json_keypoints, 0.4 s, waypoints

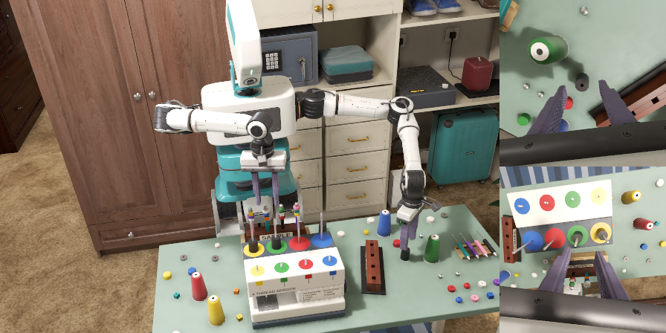R 470 2 381, 1 1 -100, -27 -96 -1, 42. L 420 489 85, 0 0 -100, 70 -71 0, 58. Base. Camera 1663 -105 1270, -84 5 -54, 11 99 -9
{"right": {"points": [469.3, 1.4, 501.0, 478.3, 32.2, 381.3, 461.5, -27.9, 380.8]}, "left": {"points": [420.4, 488.3, 205.0, 447.3, 461.0, 84.8, 392.7, 516.4, 85.2]}, "base": [0.0, 0.0, 0.000]}

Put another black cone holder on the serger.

{"right": {"points": [468.4, -88.9, 470.1, 479.2, -50.0, 350.0, 457.3, -128.5, 350.2]}, "left": {"points": [414.5, 486.7, 181.5, 438.3, 462.7, 61.4, 390.5, 511.1, 61.5]}}
